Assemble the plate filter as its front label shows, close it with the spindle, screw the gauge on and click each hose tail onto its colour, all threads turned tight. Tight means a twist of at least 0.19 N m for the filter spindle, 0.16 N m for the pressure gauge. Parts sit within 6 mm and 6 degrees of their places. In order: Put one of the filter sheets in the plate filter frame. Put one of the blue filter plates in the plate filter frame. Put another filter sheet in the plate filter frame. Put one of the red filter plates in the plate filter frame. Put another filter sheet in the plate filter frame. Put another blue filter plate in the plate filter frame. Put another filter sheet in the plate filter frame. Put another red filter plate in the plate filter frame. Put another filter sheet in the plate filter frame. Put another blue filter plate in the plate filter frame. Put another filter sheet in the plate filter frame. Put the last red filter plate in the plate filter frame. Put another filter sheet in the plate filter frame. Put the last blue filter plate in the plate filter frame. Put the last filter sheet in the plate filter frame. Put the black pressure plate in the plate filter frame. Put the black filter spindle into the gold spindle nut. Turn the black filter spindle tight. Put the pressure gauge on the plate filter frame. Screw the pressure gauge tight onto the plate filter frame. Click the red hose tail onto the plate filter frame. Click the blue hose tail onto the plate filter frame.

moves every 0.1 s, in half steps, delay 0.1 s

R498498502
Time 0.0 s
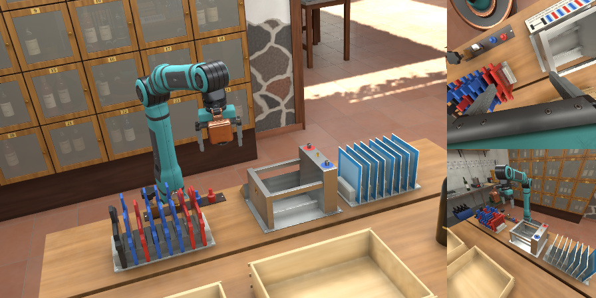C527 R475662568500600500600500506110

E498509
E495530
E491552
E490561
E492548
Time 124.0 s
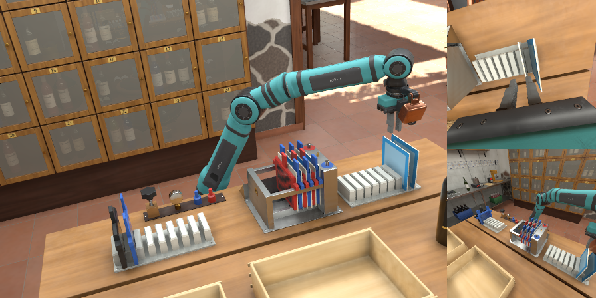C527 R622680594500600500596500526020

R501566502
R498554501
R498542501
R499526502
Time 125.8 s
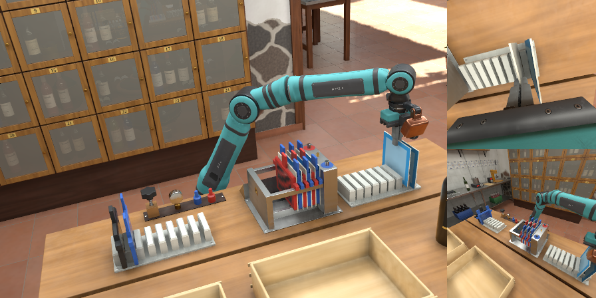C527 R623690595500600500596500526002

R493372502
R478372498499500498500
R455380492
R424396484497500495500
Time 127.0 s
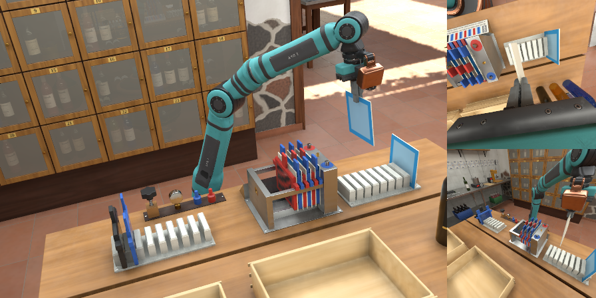C527 R585643585509599494596493527002

R370480475
R368490476501500502500
R368496476501500504500
R368498476500500506500
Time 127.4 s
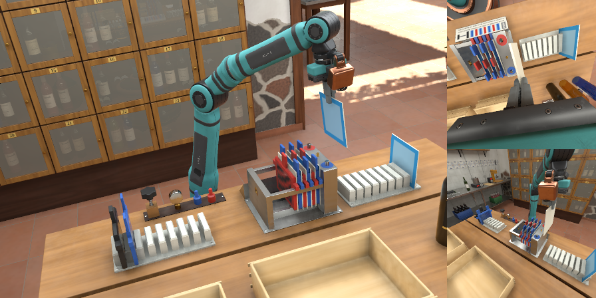C527 R562640580509599495596493527002

R368496476500500506500
R368496476
R368496476501502504500
R368498476501502504500
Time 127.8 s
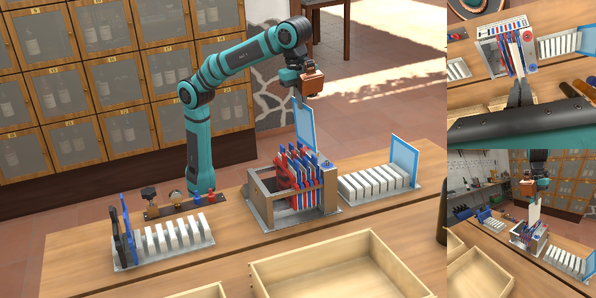C527 R539640575506600496596495527002

R370496477502500507500
R381502479
R399510481500500506500
R432528490500500506500
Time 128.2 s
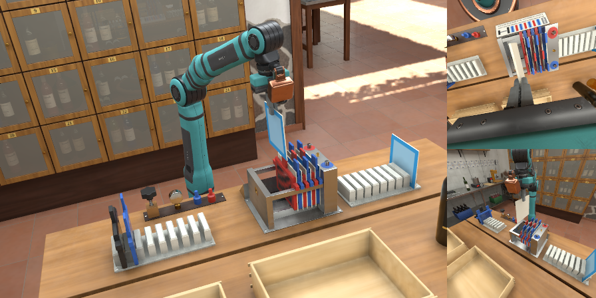C527 R519640572504600497596497526002

R468550497500500508500
R503574505502500509500
R525590509501500511500
R530588512502500509500
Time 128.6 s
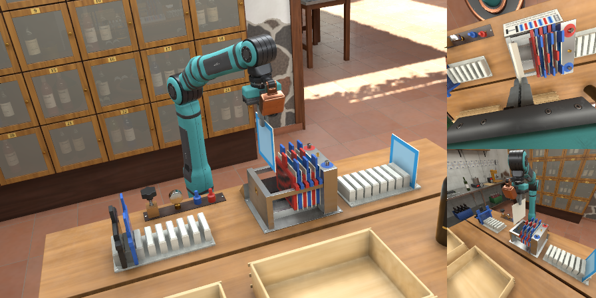C527 R511651570499600498597502526002

R526572511500500506500
R516544509
R507520506499500502500
hold
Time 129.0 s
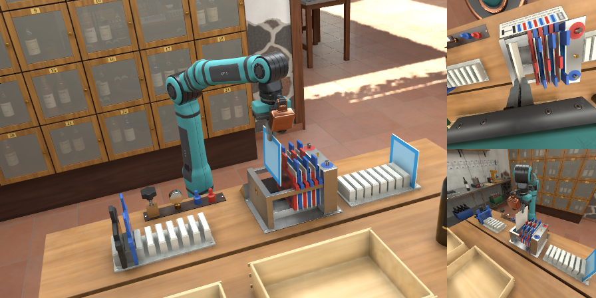C527 R516663572495600498596506526002

R498498501
hold
hold
R501514502
R505532503502500499500
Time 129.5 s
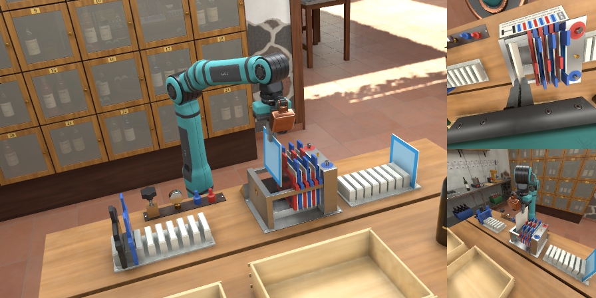C527 R516663572494600498596506526002

R505554503
R503566503
R499580502
R497588503
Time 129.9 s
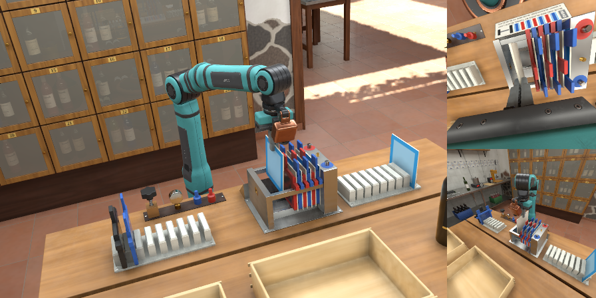C527 R517673572494600500596505526002

R498580501
R498562501
R498542501
R498530501
